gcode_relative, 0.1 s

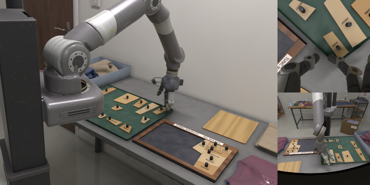R 662 203 66, 0 2 -100, 42 91 2, 21, tips 0 -23 176, 30 122 159, 0 21 178, -30 125 157. Base. Camera -195 -849 713, 49 77 -40, 86 -51 8

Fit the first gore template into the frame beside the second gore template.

G91 G1 X0.8 Y14.5 Z-3.0 A0.1 B0.0 C0.3 S21.3
